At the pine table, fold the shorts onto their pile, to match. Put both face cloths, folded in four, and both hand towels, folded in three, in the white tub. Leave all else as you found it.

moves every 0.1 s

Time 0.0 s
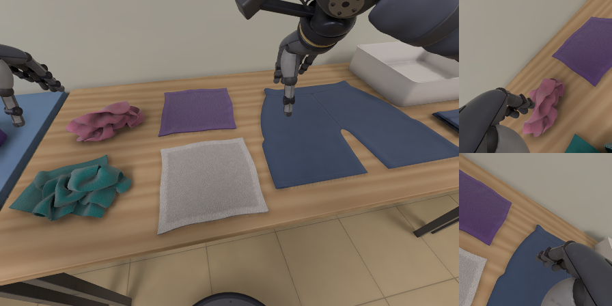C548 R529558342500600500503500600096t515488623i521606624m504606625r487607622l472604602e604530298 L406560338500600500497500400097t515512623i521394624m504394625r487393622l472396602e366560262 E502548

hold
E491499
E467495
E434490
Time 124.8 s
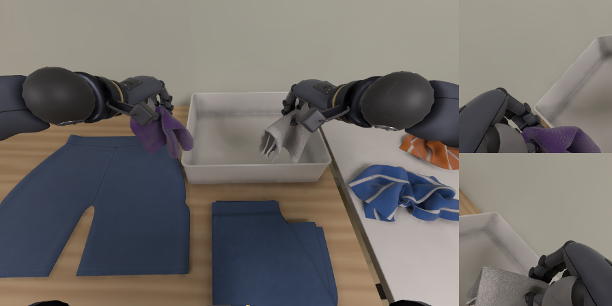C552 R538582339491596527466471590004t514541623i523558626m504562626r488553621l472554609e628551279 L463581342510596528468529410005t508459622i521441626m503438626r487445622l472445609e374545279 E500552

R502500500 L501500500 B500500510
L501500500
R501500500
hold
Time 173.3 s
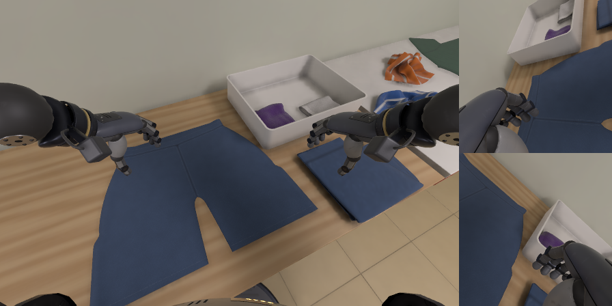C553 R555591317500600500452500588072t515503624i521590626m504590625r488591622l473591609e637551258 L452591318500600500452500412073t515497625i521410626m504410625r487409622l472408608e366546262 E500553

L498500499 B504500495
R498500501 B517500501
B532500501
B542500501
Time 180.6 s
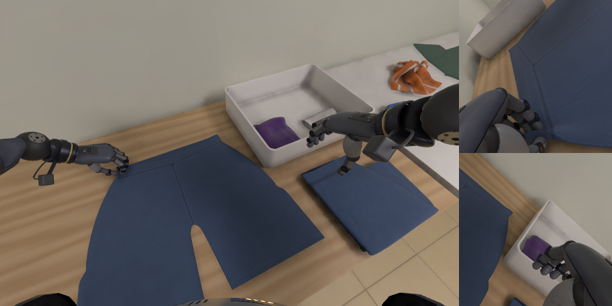C553 R555591317500600500452500588072t515503624i521590626m504590625r488591622l473591609e637551257 L407646341509599505409510459008t516460621i521440623m504435624r488436622l472434609e368562265 E500553

Li500500501r500503500l500503500
L500503500501500499500t500499500i500501500m500503500r500503500
L500503500501500498500t500498500l500502500
L500503500t501493498i500503499m500504499
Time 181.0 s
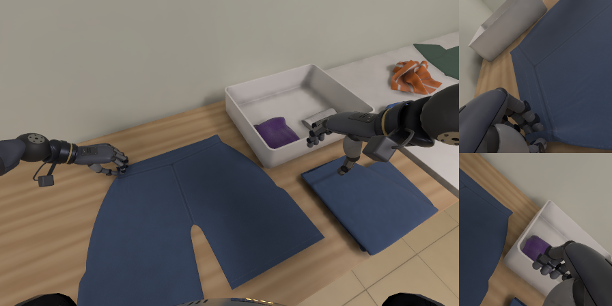C553 R555591317500600500452500588072t515503624i521590626m504590625r488591622l473591609e637551257 L407646341511599506410513459007t516460621i521441623m504437624r488440622l472437609e367562264 E500553

L500503500500500498500t501492497i500504499r500501500l500502500
L500503500501500498500t501487495i499507499m500505499r500502500
L500503500501500498500t501487495i499507498m500505499
L500503500501500498500t502483492i499509497m500506498l500501500
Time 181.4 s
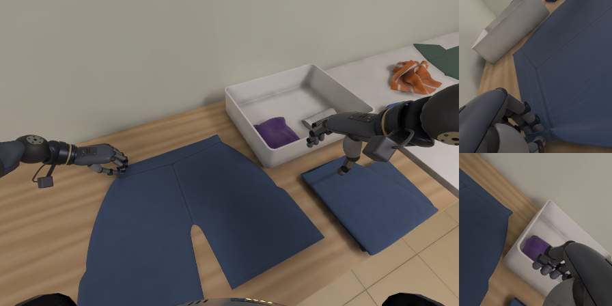C553 R555591317500600500452500588072t515503624i521590626m504590625r488591622l473591609e637551257 L408646341514599507410516459002t516457621i521443623m504439624r488441622l472439609e367563264 E500553

Lt502482491i500511496m500507498r500502500l500502500
Lt502481491
hold
Li499512496m501506498r500501500l501502500
L499504500t503481491m501507498r500502500
Li499513495
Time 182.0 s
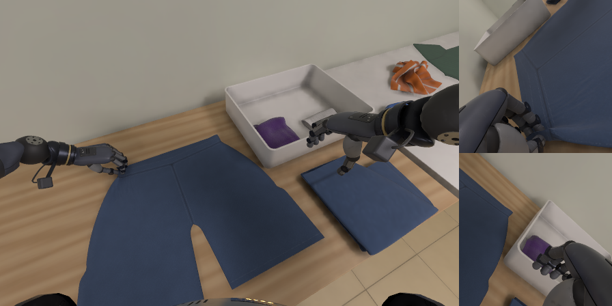C553 R555591317500600500452500588072t515503624i521590626m504590625r488591622l473591609e637551257 L408646341516598508410518459000t516456621i521443624m505442624r488445622l473443609e367563264 E500553

Ll500501500
Lt503480490i499514495r500501500l500501500
L499504500499500500500
Lm500507497
Lr500501500l500501500
L500500501500500500500
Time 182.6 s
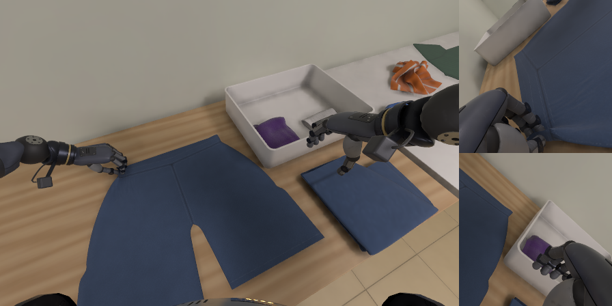C553 R555591317500600500452500588072t515503624i521590626m504590625r488591622l473591609e637551257 L408646341516598508410518459000t516456621i521443624m504442624r488446622l473444609e367563264 E500553

L500498500500500501500t503479490
L501495500499499502500m500507498
L503487501498499503500i499515494
L506480502498500503500t503479490r500501500l500501500
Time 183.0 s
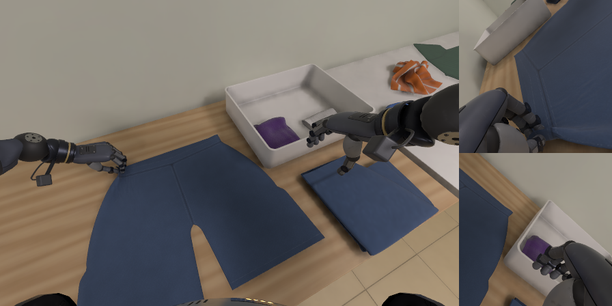C553 R555591317500600500452500588072t515503624i521590626m504590625r488591622l473591609e638551257 L409643341514599506410515459000t516455621i521442625m504444624r488447622l473444609e367562263 E500553

L508478503498500504500i499516494m500507497
L510479504499500504500
L512479504499500504500t502478489r500501500l500501500
L513479505498500504500t502478489
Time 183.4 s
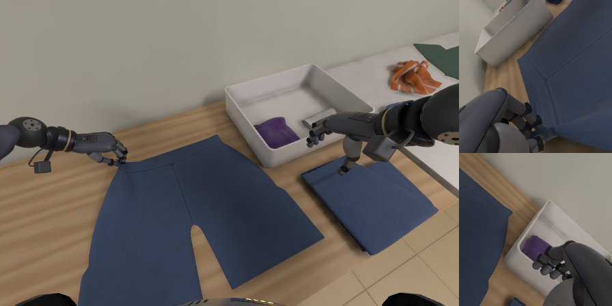C553 R555591317500600500452500588072t515503624i521590626m504590625r488591622l473591609e637551257 L413634342508600504410509458000t517455622i522442625m504446624r488448622l473446609e367558263 E500553

L515480506498500504500i497517494l500501500
L517481507498500504500r500501500
L518483507498500504500i498517493m501506497l500501500e504490513
L518486508498500504500t503477489i500518493
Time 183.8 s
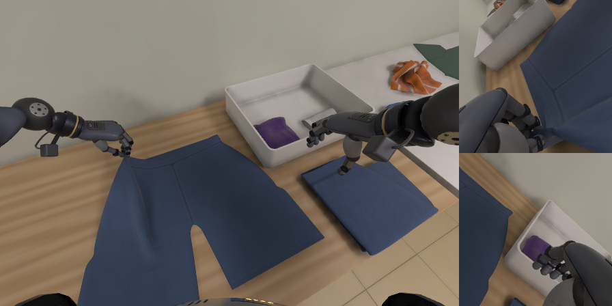C553 R555591317500600500452500588072t515503624i521590626m504590625r488591622l473591609e637551257 L419626345502600501409502458000t515455622i520442626m504446624r488449622l472447609e368555267 E500553

L519489508498500504500
L519492508498500505500
L520493508498500505500t502477488m500507497r500501500l500501500
L521494509497500505500i498519492
